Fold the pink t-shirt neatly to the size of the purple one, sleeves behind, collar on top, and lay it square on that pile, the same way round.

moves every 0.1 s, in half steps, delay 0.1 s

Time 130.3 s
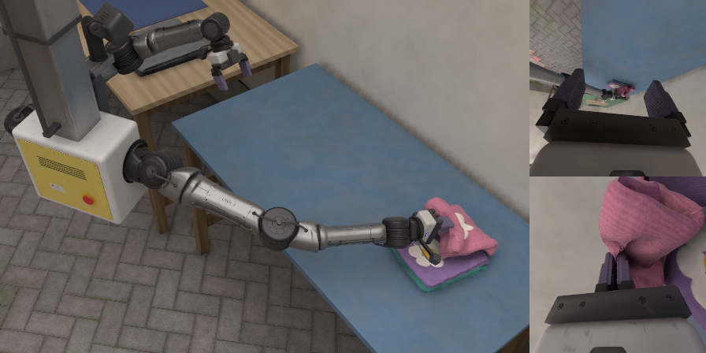C546 R636812503593519532482598494004e512800487 L479766607533589468569500572093e388755628

R481510482499496504500
R479512481498494506500
R476512481497494505500
R474512477497494505500
R474512477498494506500
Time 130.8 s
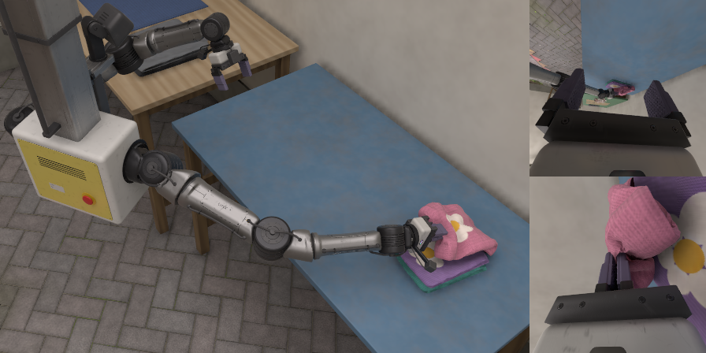C546 R630814498590524536478597491004e508801479 L479766607533589468569500572093e388755628

R474512477498494506500
R476512478497494505500
R476514478497494505500
R476514478498494506500
R476512481498494506500e484498477
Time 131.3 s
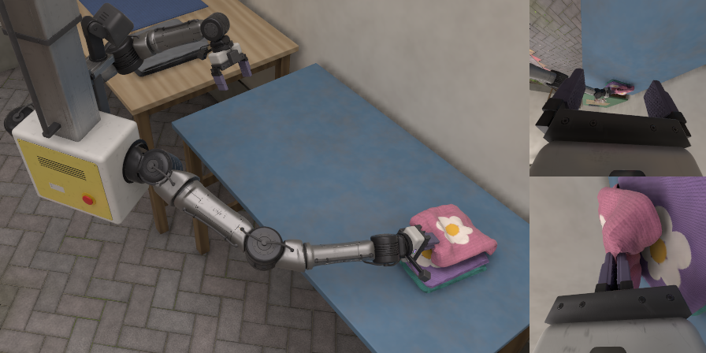C546 R624818492587529540474596487004e502803472 L479766607533589468569500572093e388755628

R478510482497496505500
R481510482497496505500
R484510484498496503500
R486508488499496504500
R492504494
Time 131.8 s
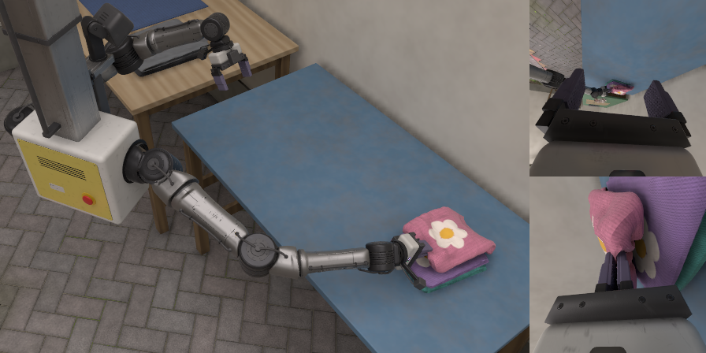C546 R619820488584533543470594484004e499804467 L479766607533589468569500572093e388755628

hold
hold
hold
R497504498499500502500
R492506494497500505500
R487508494495500507500
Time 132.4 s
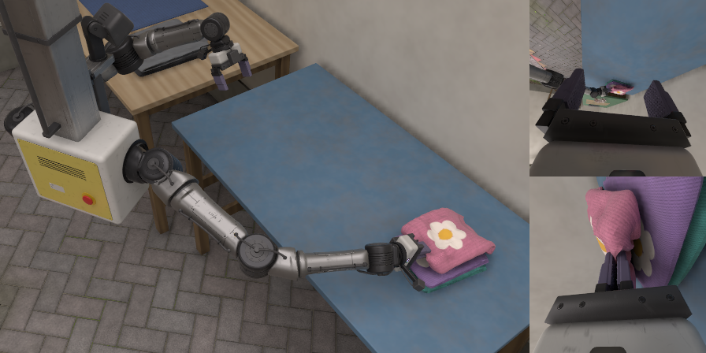C546 R618821487583535543469594484004e498804466 L479766607533589468569500572093e388755628

R486510493494498508500
R484512491493498510500
R485512490495498511500
R484512489495500511500
R484512489495500511500
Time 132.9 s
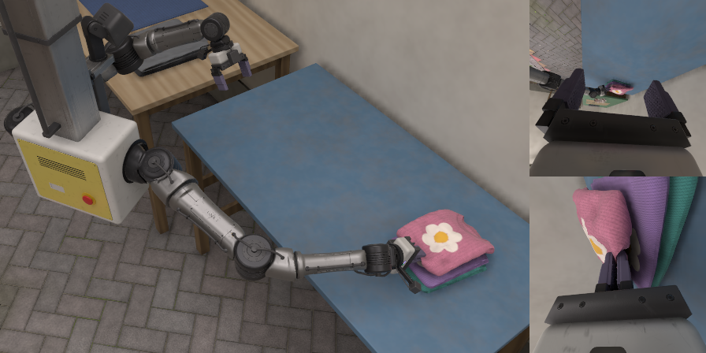C546 R614824485579544542462590479004e496801463 L479766607533589468569500572093e388755628

R484512491493500510500
R486510493494498508500
R487510494494498508500
R489508495497500508500
hold
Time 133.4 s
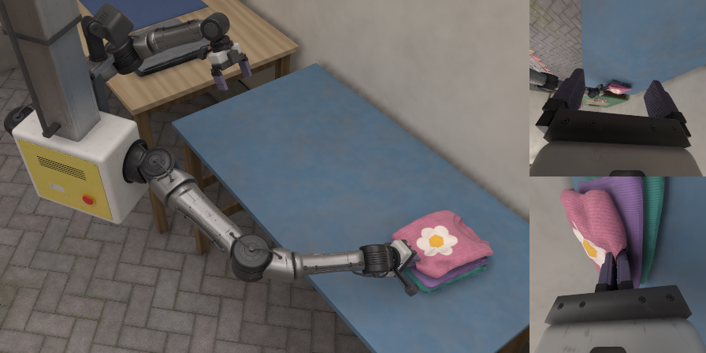C546 R610826483575552541455586475004e494798461 L479766607533589468569500572093e388755628

hold
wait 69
R498500499499500502518
hold
hold
hold
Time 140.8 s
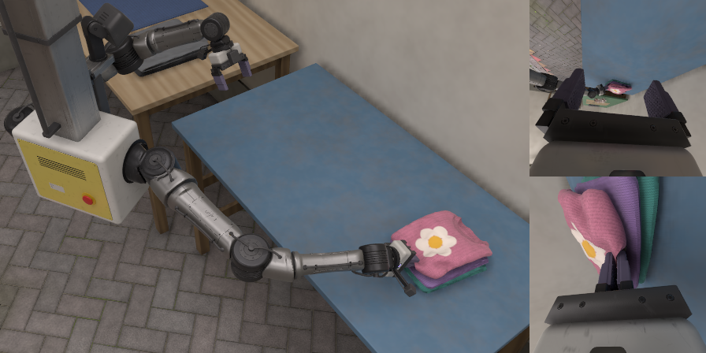C546 R610827483575553540453585475004e494797460 L479766607533589468569500572093e388755628

hold
hold
hold
hold
R498500499
R492496494
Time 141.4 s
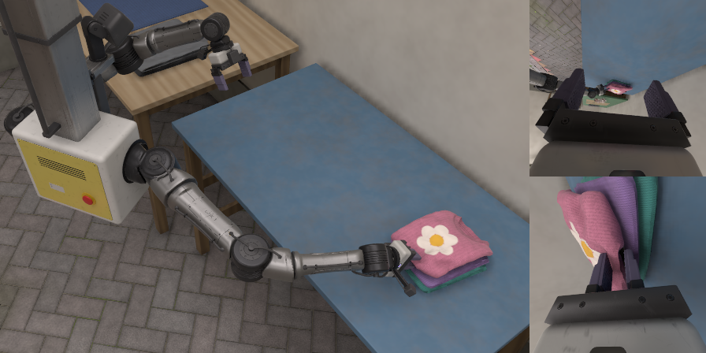C546 R610827483575553540453585475022e494797460 L479766607533589468569500572093e388755628

R482490490
R476486486
R471484485
R474484485
R478486490
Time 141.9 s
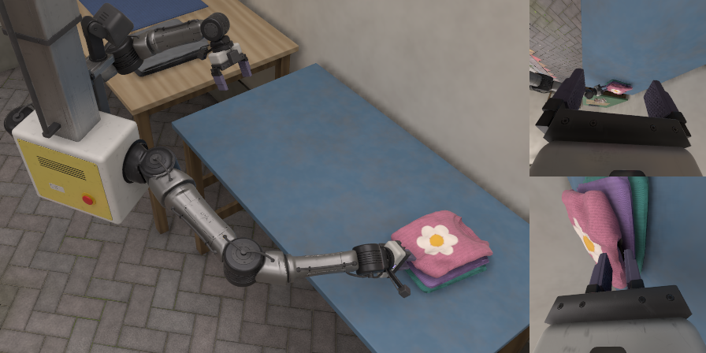C546 R604824480575553540453585475022e489796456 L479766607533589468569500572093e388755628

R487492494
hold
hold
R500500500
hold
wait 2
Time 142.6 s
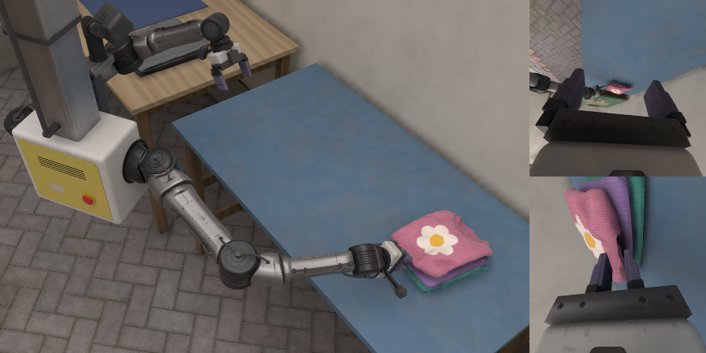C546 R602822479575553540453585475022e486795453 L479766607533589468569500572093e388755628

R499502497
hold
R500502500
hold
hold
R497480505491496499540
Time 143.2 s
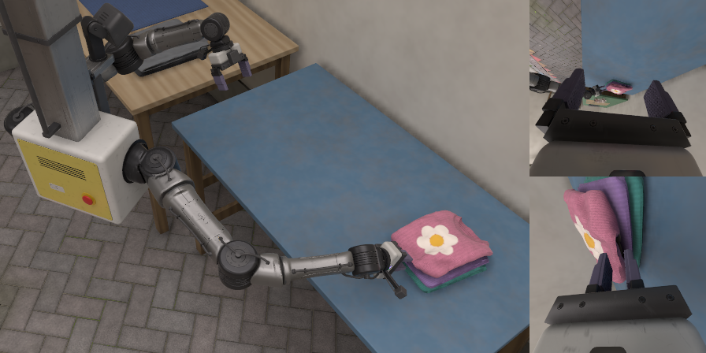C546 R602822479575553540453585475022e486795453 L479766607533589468569500572093e388755628

R493462507481494499540
R493452510477494498540
R493452510477494498540
R495454511477492498540
R496456509477492498540e502452501 Le500502500
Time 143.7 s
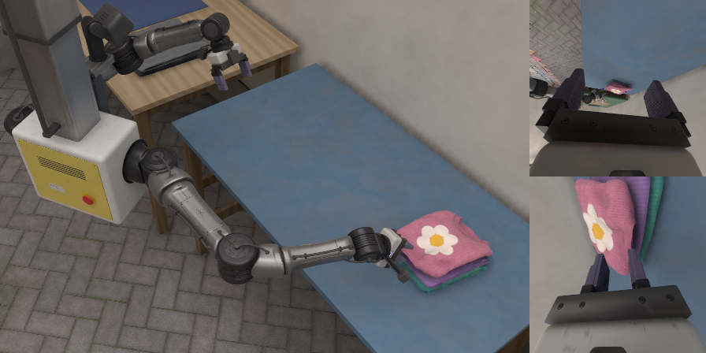C546 R600812481573559534456579458037e486786452 L479766607533589468569500572093e388755628

R497456508477494498540
R497456508477494498540
R498458506477492498535
R499460504477492498500
R502462504477494498500
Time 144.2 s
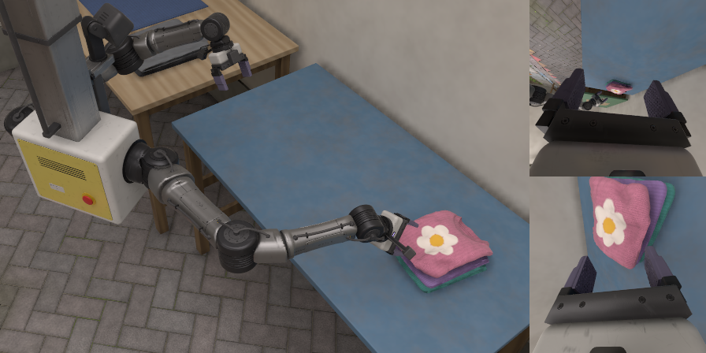C546 R600801482572565526460569440082e487775453 L479766607533589468569500572093e388755628

R503462502477494498500
R505462503477492498500
R507464505476490500500
R508466506476488500500
R511466505477488501500
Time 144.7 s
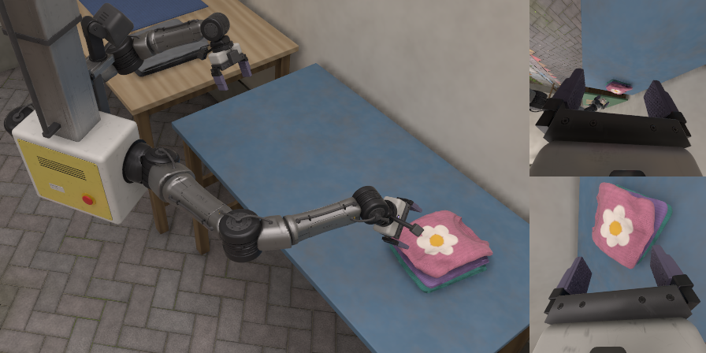C546 R601792484570569516465554423094e489768456 L479766607533589468569500572093e388755628

R515466506477490501500
R519466508477490501500
R520466509477490501500
R522468510477490501500
R525468510477490498500
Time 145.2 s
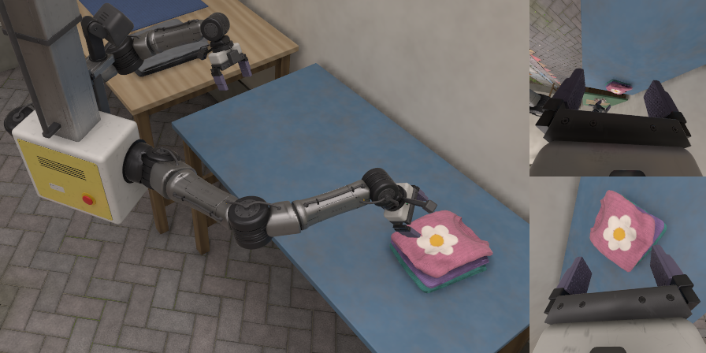C546 R605783485568573509472536411094e494764462 L479766607533589469569500572093e388755628

R526470511477490498500
R528470512477490501500
R531470512477490501500
R535472512477488501500
R535472512476488500500
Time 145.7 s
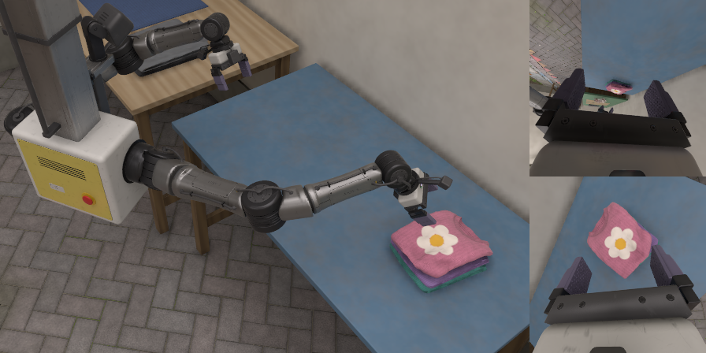C546 R612775488567574500481517403094e503761473 L479766607533589469569500572093e388755628

R534476511478490500500
R532476510478492500500
R524486507486494500500
R512494504493498500500
hold
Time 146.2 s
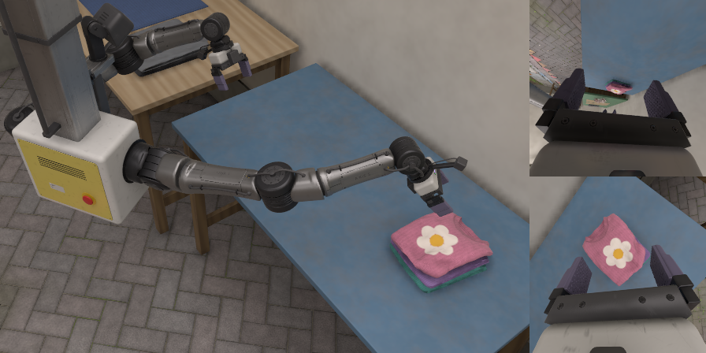C546 R620770490566574493489500401094e511759488 L479766607533589469569500572093e388755628

hold
R500500500
hold
hold
R502500501
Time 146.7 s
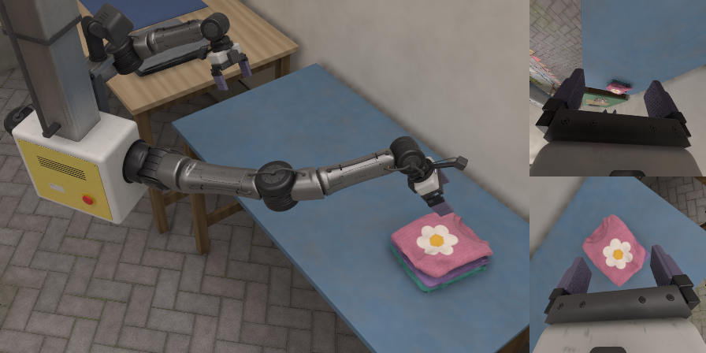C546 R620770490567574492488500401094e511759489 L479766607533589468569500572093e388755628

hold
hold
R498500499503500499500
R497504486509506494500
R497512473517512490500
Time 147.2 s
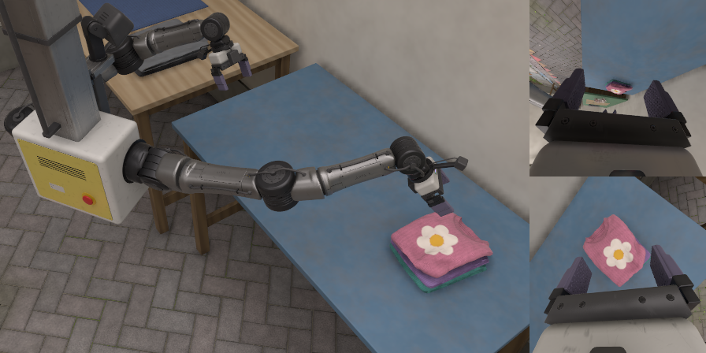C546 R620770490567574493488501401094e511759489 L479766607533589468569500572093e388755628

R496518468521516488500
R494520467524516487500
R496520468524516487500
R497520466524516487500
R497522466522516486500
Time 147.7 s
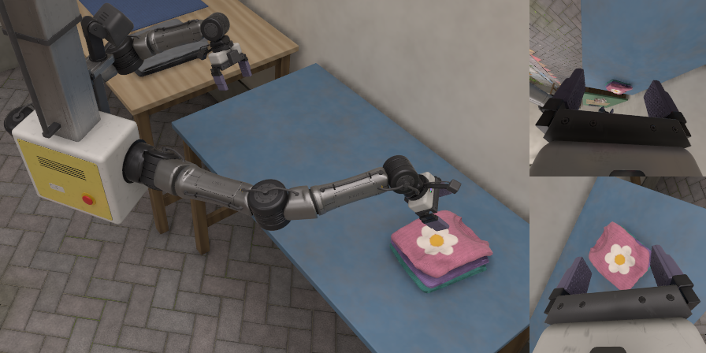C546 R619774482574567496476522406094e506764477 L479766607533589468569500572093e388755628

R495522465522516486500
R496522468522516489500
R498522467524516487500
R500522468524516487500
R498524467524516487500
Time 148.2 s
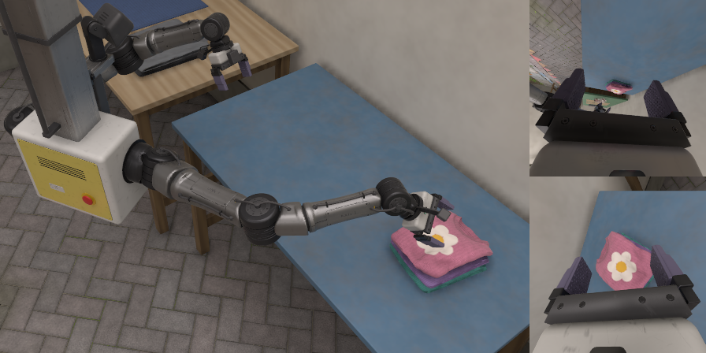C546 R618780473582557498467544417094e501768468 L479766607533589468569500572093e388755628

R499524470522516489500
R499524470524516487500
R502524472524514487500
R502524472525510488500
R502526472525506488500
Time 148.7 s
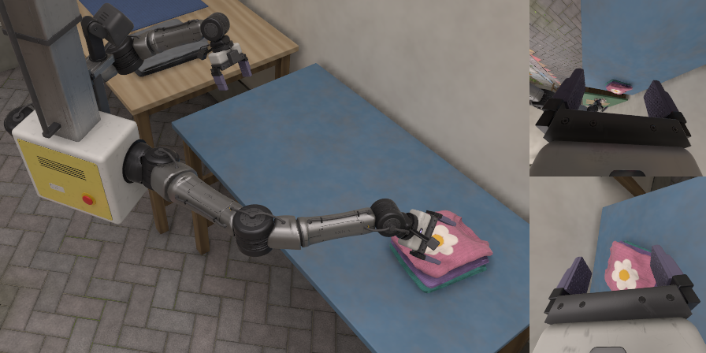C546 R618787465588548497463564433094e497772463 L479766607533589468569500572093e388755628

R501526474525506488500
R501528474525506488500
R501528474526506487500
R502528472528506488500
R504528473527506489500
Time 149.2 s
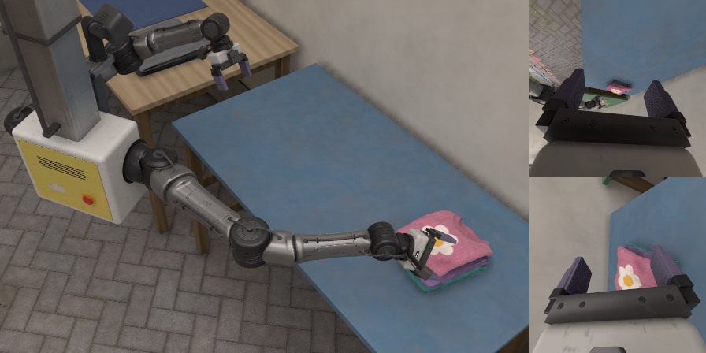C546 R618794459593537503468582452094e494779459 L479766607533589468569500572093e388755628

R504528476525506488500
R504530476525506488500
R503532475527506489500
R504532473527506489500
R505530475525506488500
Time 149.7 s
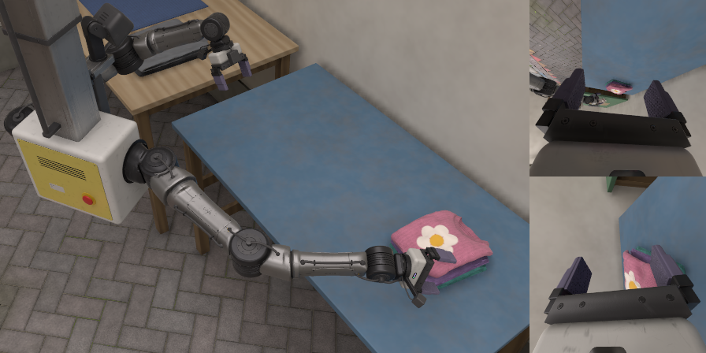C546 R619802452596527505476594475094e494790459 L479766607533589468569500572093e388755628

R506530477526508487500
R506534477526508487500
R506534477525506488500
R503522485517504493500
R502508494
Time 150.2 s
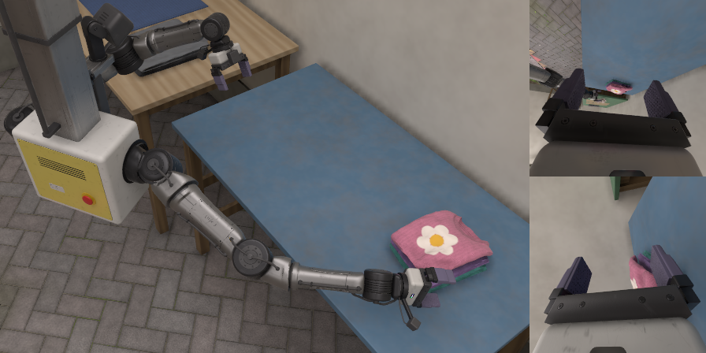C546 R621810446599514504486599498094e496805464 L479766607533589469569500572093e388755628

hold
hold
hold
hold
R500500500500500500460
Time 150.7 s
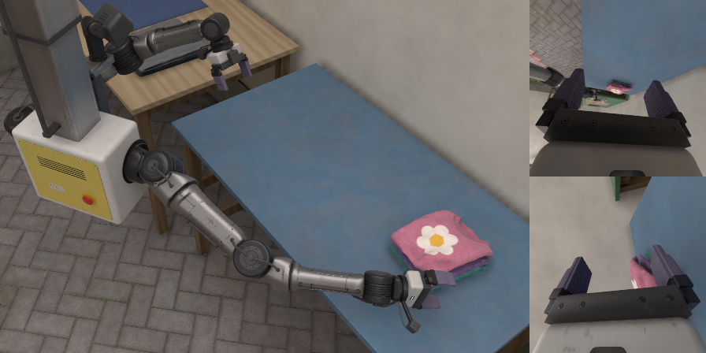C546 R621810446599514504486599499094e496806466 L479766607533589468569500572093e388755628

R500500500500500500460
R500500500500500500460
hold
R500500500500500500460
R500500500500500500460
R500498500500500500460
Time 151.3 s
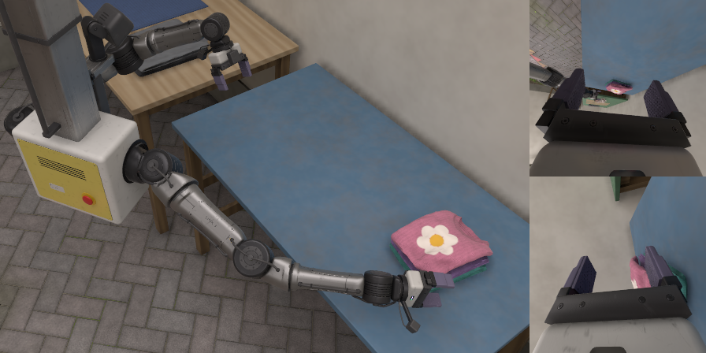C546 R621810446599514504486599499074e496806466 L479766607533589468569500572093e388755628

R500500500500500500460
R500500500500500500460
R500500500500500500463
hold
hold
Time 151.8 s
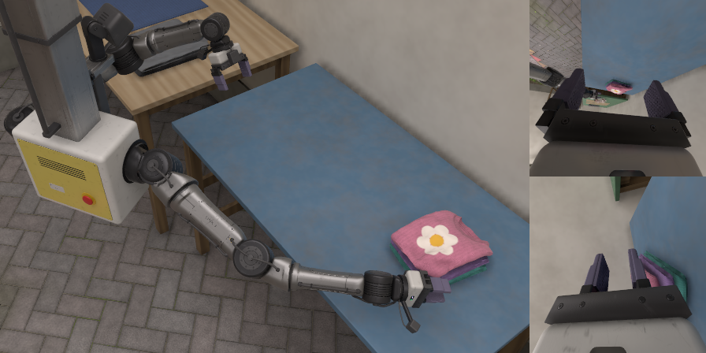C546 R621810446599514504486599499029e496806466 L479766607533589468569500572093e388755628

hold
hold
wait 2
R502490501500500500540
R501480503500502500540
R501474506500502500540
